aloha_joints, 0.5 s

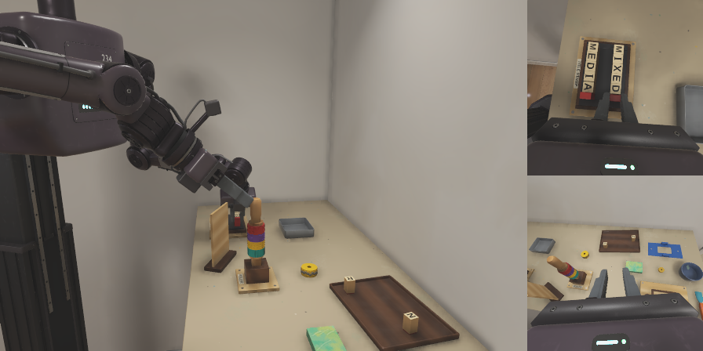R joints 95 65 -106 131 -34 -26 -74, 496 -104 289, 61 42 -67, 57 -82 0, 27. L joints -20 28 -3 111 4 -104 -62, 316 396 58, -18 45 -87, 92 38 0, 19. Torso joints 826. Base. Camera 689 -700 475, -24 94 -23, 97 25 0
[-0.351, 0.495, -0.051, 1.944, 0.078, -1.813, -1.084, 0.17, 1.665, 1.138, -1.858, 2.279, -0.591, -0.452, -1.283, 0.24, 0.826, 0.000, 0.000, 0.000]

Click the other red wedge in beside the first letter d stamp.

[-0.352, 0.496, -0.050, 1.943, 0.078, -1.812, -1.084, 0.31, 1.665, 1.138, -1.858, 2.279, -0.591, -0.453, -1.283, 0.24, 0.826, 0.000, 0.000, 0.000]
